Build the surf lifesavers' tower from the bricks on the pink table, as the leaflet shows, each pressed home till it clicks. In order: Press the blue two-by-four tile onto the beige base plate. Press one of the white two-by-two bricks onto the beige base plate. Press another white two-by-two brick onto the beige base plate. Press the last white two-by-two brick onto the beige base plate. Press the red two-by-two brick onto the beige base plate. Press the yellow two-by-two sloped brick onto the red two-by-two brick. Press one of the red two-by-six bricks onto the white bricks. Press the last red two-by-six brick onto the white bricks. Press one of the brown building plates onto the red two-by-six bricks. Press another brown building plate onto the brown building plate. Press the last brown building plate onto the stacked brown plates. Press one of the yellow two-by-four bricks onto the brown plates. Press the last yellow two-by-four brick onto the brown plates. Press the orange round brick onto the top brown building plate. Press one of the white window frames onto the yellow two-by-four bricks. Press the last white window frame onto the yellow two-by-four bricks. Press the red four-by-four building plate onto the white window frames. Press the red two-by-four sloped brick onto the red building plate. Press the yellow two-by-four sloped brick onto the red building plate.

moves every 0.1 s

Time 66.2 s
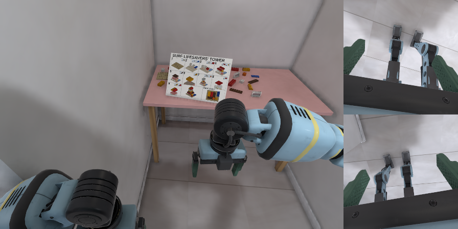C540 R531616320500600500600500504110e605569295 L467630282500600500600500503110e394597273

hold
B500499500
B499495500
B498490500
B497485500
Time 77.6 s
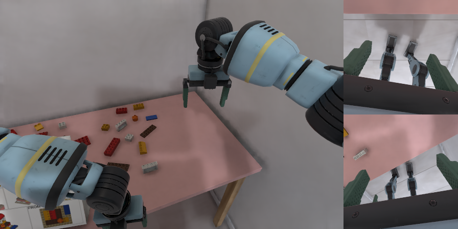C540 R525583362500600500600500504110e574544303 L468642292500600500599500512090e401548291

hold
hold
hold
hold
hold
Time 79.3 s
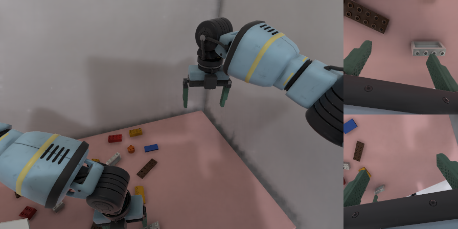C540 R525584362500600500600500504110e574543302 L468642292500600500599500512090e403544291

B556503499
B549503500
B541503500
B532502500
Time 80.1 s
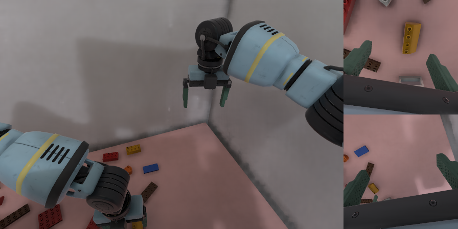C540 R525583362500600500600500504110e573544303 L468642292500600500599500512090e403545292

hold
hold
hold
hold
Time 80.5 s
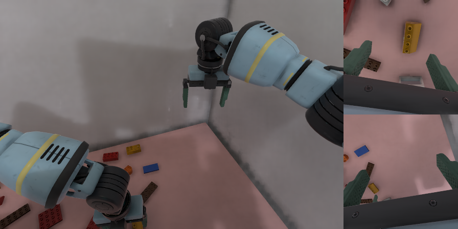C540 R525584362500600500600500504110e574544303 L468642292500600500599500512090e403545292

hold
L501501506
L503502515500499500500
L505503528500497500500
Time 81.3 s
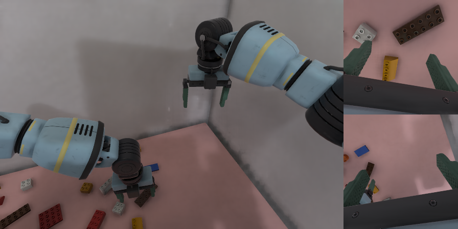C540 R525584362500600500600500504110e574544303 L472646317499600499598501519090e410548295

L509506554501496500500e522515507
L509506554501496499500e526516507
L509506553501496500500
L508506549501496500500
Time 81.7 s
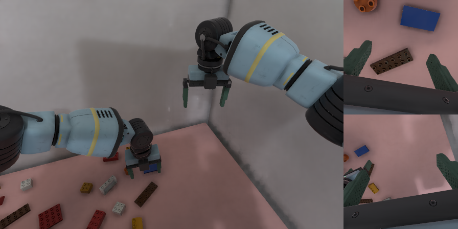C540 R525583362500600500600500504110e574543303 L475648337500600500597500524090e421555298

L507505543500496500500
L505504532501497500500
L503503521
L501501510501499500500
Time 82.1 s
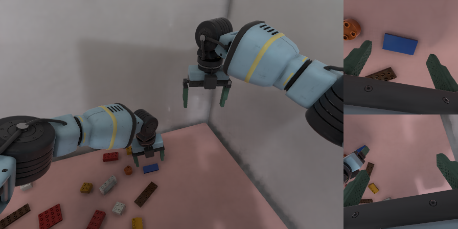C540 R525583362500600500600500504110e574544303 L478650352500600500596500528090e432562298

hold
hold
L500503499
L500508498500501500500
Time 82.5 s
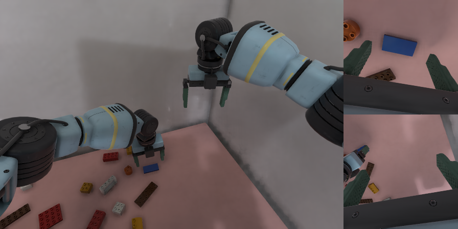C540 R525583362500600500600500504110e574544303 L478650352500600500596500528090e433562298

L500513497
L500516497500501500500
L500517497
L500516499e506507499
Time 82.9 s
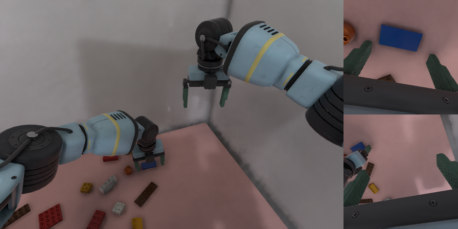C540 R525583362500600500600500504110e574544303 L478657350500600500596500527090e434567297

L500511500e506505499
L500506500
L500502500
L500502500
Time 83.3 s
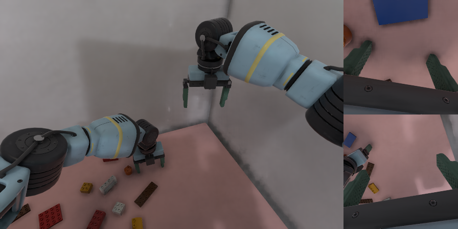C540 R525584362500600500600500504110e574544303 L478660351500600500596500527090e435568297

hold
hold
L500494500
L500487499
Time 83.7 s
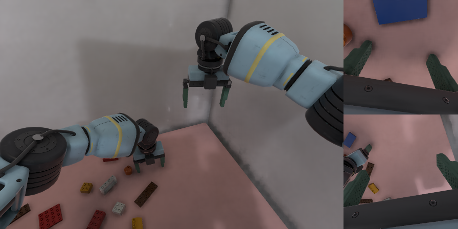C540 R525584362500600500600500504110e574544303 L478658351500600500596500527090e435568297

L500481500
L500480500
L500483500
L500488500
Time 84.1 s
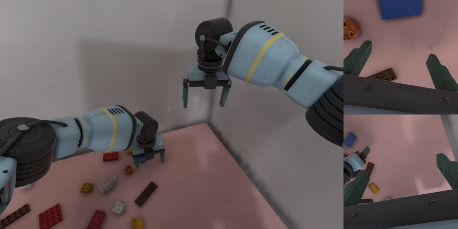C540 R525584362500600500600500504110e574544303 L478651350500600500596500527090e432563298

L500494500
hold
hold
hold
R494500498 L493498500500498500500
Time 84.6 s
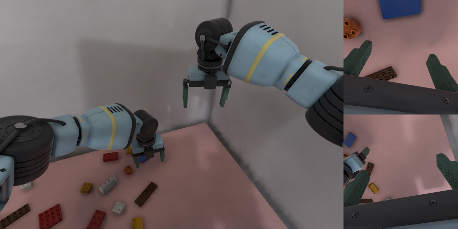C540 R525584362500600500600500504110e574544303 L478650350500600500596500527090e431562298

R487500495 L484496500500496500500
R475499490 L470492502500493500500e476488499
R467499487 L458489502500490500500e468485497
R462499486 L453486502500488500500e464485494
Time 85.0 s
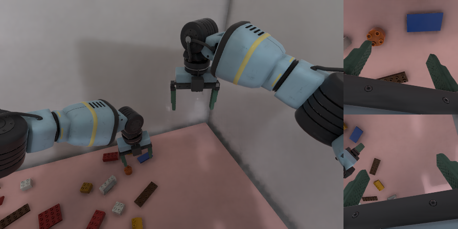C540 R514583357500600500600500504110e569544303 L464646351500600500592500539090e422557297

R463499486 L455487501500489500500e466488493
R472501489 L466491500500491500500e475492494
R483501493 L479494501500494500500e485495496
R492499497 L490496502
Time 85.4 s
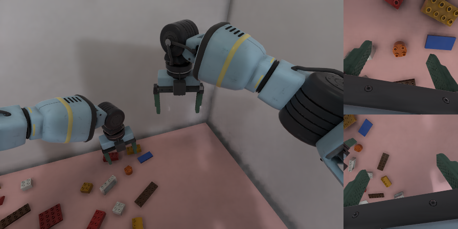C540 R504583353500600500600500504110e562543304 L452642352500600501587500549090e411553295

hold
hold
hold
hold
B503495500
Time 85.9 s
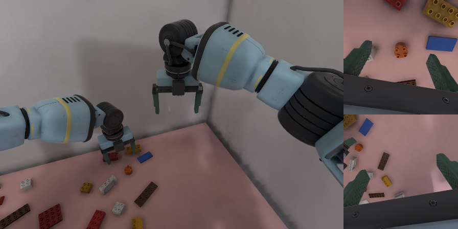C540 R503583353500600500600500504110e561543304 L451642352500600500587500549090e410553295

B509487501
B515479501
B517475501
B516476501
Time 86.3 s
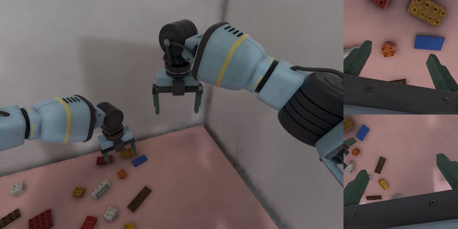C540 R503583353500600500600500504110e561543303 L451642351500600500587500549090e410553294

B512482501
B506492500
hold
hold
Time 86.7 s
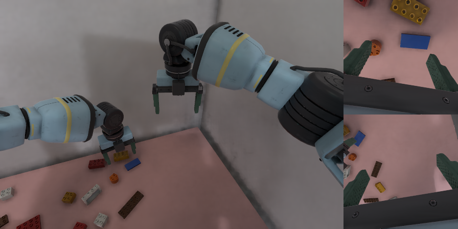C540 R503583353500600500600500504110e561543303 L451642351500600500587500549090e410553294

hold
hold
L501500500
hold
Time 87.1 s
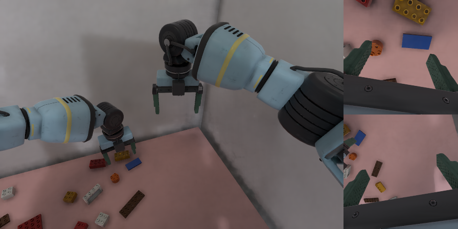C540 R503583353500600500600500504110e561543304 L451642351500600500587500549090e410553295

hold
hold
hold
L504505502500498500500
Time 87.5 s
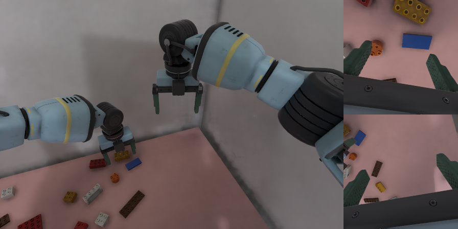C540 R503583353500600500600500504110e561543304 L451642351500600500587500549090e410553295

L508511505500496500500
L514518508500494500500
L517521510500493500500
L515519508499494500500
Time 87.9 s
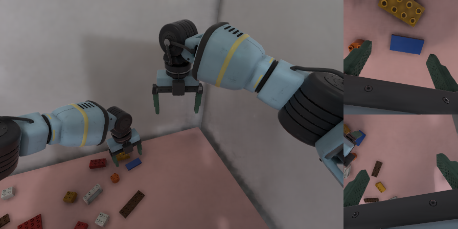C540 R503583353500600500600500504110e561543304 L456649354500600500583500556090e418560296

L510514506500495500500
L505507504
hold
hold
hold
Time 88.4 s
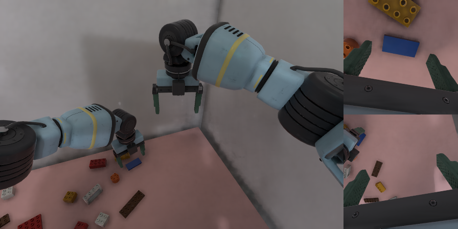C540 R503583353500600500600500504110e561543304 L459652356500600500580500559090e423563297

L500504499
L501509499
L501514499
L500515500
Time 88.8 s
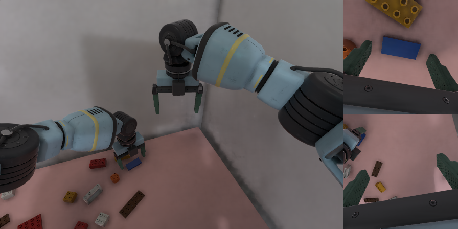C540 R503583353500600500600500504110e561543304 L459656356500600500580500559090e424566296

L500513500
L500509500
hold
hold
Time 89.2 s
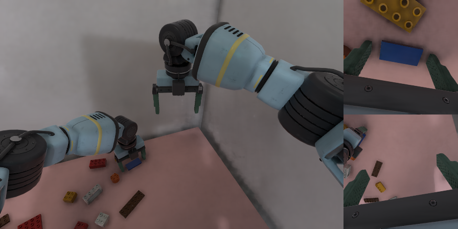C540 R503583353500600500600500504110e561543304 L459660356500600500580500559090e426569296

hold
L500500500500500500460
L500500500500500500460
L500500500500500500460
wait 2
L500500500500500500460
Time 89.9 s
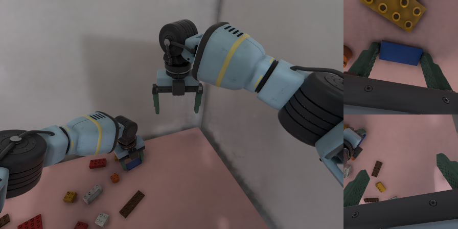C540 R503583353500600500600500504110e561543304 L459660356500600500580500559063e426569296

L500500500500500500460
L500500500500500500490
L500498500500500500490
L500495500500500500490
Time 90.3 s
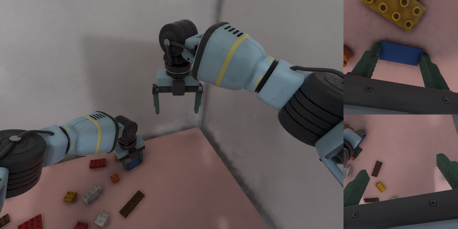C540 R503583353500600500600500504110e561543304 L459659356500600500580500559063e425568296

L497489499500499500500
L491482496500497500500e484481501
L482476490499493500500
L471474484499489500500
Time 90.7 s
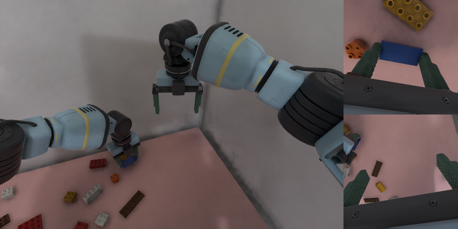C540 R503583353500600500600500504110e561543304 L454651353500600500576500565063e418561296

L463475479499486499500
L460478478500485499500
L465484481499487500500e464480485
L475490486499491500500
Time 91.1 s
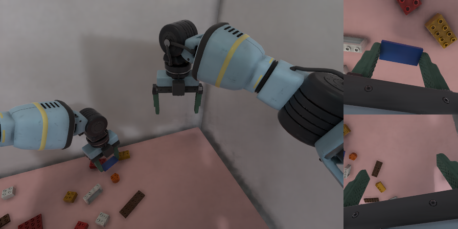C540 R503583353500600500600500504110e561543304 L438643345500600500562500579063e400551290

L487494493499495500500
L495497497
L499499499
hold
hold
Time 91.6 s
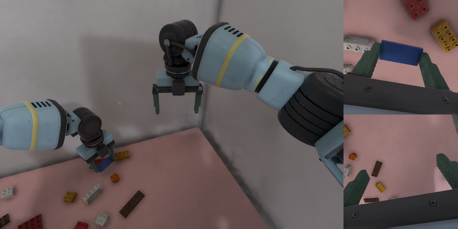C540 R503583353500600500600500504110e561543304 L436642343500600499559500581063e396550288

B500502501
B500506504
B499512509
B498518514
